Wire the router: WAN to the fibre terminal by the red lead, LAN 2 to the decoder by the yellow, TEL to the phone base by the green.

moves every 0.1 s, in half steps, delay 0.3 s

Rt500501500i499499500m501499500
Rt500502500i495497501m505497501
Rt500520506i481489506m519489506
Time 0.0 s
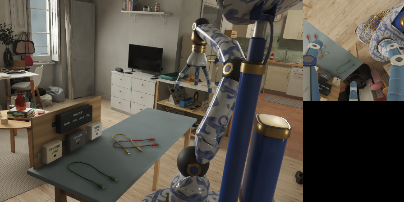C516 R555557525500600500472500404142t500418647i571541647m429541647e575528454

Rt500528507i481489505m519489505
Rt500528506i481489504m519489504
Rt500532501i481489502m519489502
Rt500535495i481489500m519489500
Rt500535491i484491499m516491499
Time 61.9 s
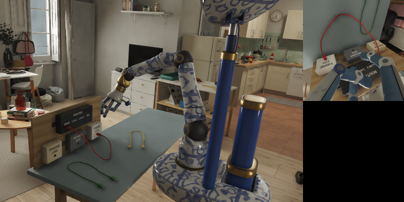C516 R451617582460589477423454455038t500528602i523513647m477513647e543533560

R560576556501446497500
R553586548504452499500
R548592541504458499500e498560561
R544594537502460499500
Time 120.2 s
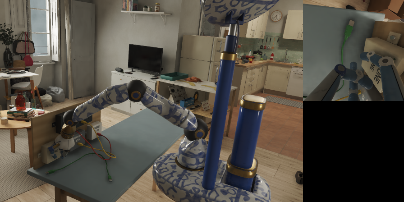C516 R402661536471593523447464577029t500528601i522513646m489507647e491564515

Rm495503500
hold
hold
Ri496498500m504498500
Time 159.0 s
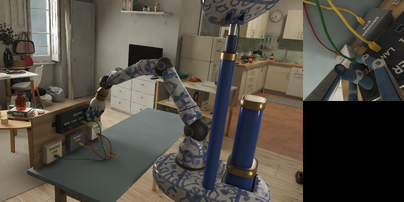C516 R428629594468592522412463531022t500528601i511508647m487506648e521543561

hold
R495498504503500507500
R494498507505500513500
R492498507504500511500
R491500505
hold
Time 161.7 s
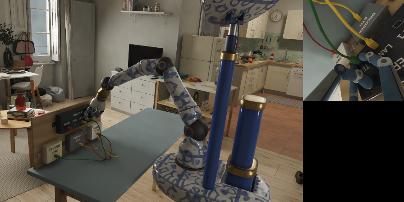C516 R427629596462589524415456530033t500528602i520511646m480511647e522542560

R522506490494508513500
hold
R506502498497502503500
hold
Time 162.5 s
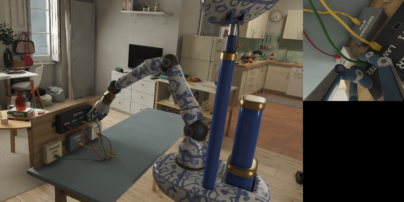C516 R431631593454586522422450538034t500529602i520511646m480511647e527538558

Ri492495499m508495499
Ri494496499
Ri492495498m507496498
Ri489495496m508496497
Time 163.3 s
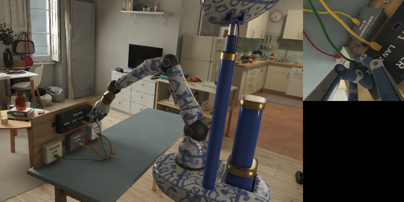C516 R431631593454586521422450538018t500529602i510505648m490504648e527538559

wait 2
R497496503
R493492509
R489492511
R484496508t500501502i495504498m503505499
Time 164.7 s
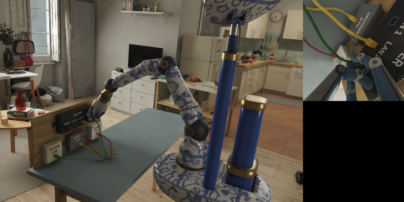C516 R427630595456587521422451538016t500528601i509496644m490496644e524541561

R515500494
R516500496
R510498498t500501502i497501499m507501499
Ri494497498m510496498
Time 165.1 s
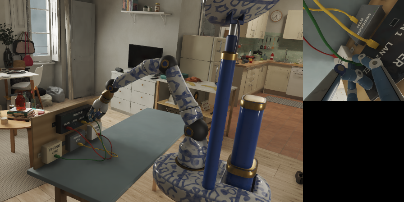C516 R429630594455587521422450538016t500528600i509502647m489502646e525540560

Rt500500499i492492496m510493497
Ri489490494m511491495
Ri493494496m506495497
Ri507505500m492505500
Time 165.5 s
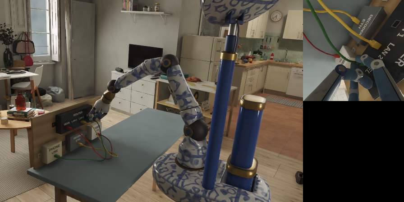C516 R430630594455586521422450538019t500528602i511507649m491507649e527539559

Rt500500501i506508500m494507500
Ri505510499m495509499
Rt500500502i507508500m493506499
Rt500501502i508504500m491504499
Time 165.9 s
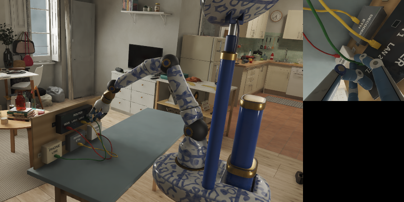C516 R431630594455586521422450538019t500528600i512505648m489506648e527539559

Ri507501500
hold
Ri502500499
hold
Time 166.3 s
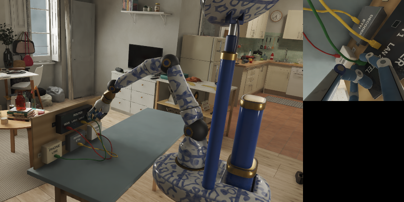C516 R431630594455586521422450538034t500528602i520513648m481513647e527539559

hold
Rm499499499
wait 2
R507486495
R518464491
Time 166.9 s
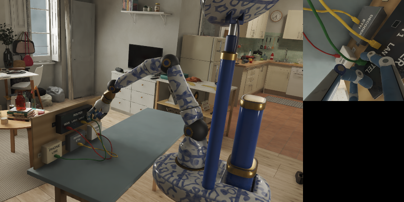C516 R431630594455586521422450538038t500529603i523513647m477513647e527539559

R533442485
R547430478
R559426471
R567426468
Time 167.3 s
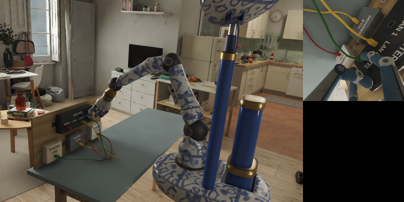C516 R433625593454586522422450538039t500529602i523513647m477513646e529537557

R569432469
R567436468
R558448471
R545460478
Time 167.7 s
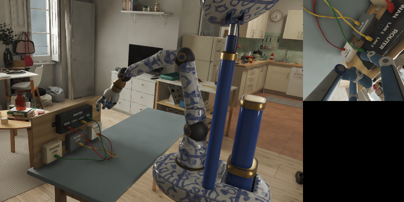C516 R444612587454586522422449538038t500529603i523513647m477513646e543528547

R525476488
hold
hold
R500500500
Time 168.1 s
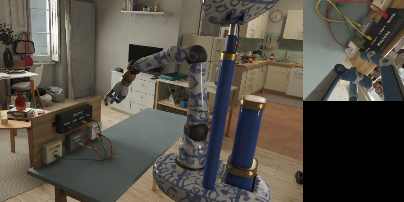C516 R457601581454586522422449538039t500529602i523513647m477513646e553524532

Rt500498505i505503500m495503500
Rt500488522i514508501m486509501
Rt500482528i518511503m482511503
Rt500482523i518511502m482511502
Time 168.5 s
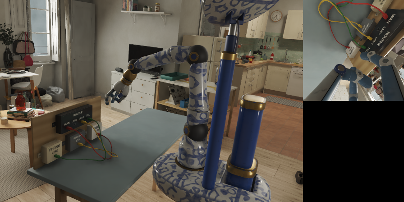C516 R457600581455587522422450538039t500529602i523513647m477513646e554524531

Rt500481516i518511500m482511500
Rt500472519i517510499m484509499
Rt500470517i514507499m487507499
Rt500468514i510505500m491505500
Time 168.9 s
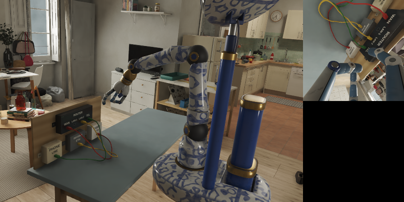C516 R457600581455587522422450538056t500511631i542525649m458524649e554524530

Rt500465509i507504500m493504500
Rt500465504i507504500m494504500
Rt500471499i507504499m494504499
Rt500471496i507504499m494504500
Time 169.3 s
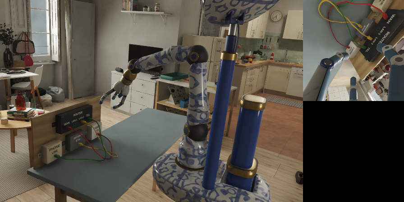C516 R457600581455587522422450538090t500474652i558534648m442533648e554524531

Rt500472493i507504498m494503499
Rt500476493m494503499
Ri503502499m495502499
Rt500496498
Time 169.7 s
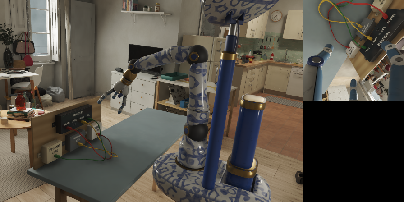C516 R457600581455587522422450538130t500434652i567539648m435538648e554524531

Rt500501500
Rt500502500
hold
hold
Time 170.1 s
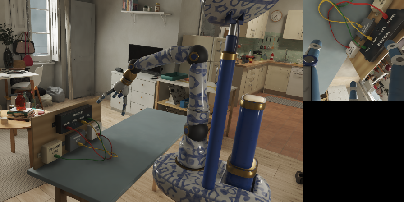C516 R457600581455587522422450538142t500417647i571541646m429541647e554524531

hold
hold
hold
hold
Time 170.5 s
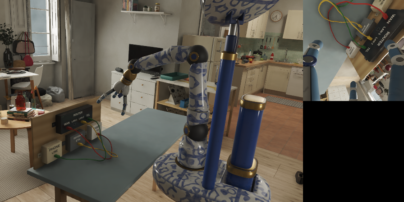C516 R457600581455587522422450538142t500418647i571541646m429541647e554524531

hold
hold
hold
hold
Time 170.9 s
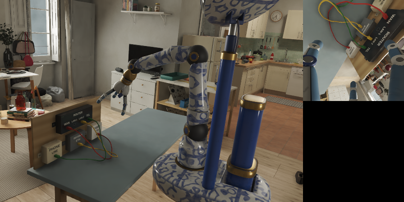C516 R457600581455587522422450538142t500418647i571541646m429541647e554524531

done
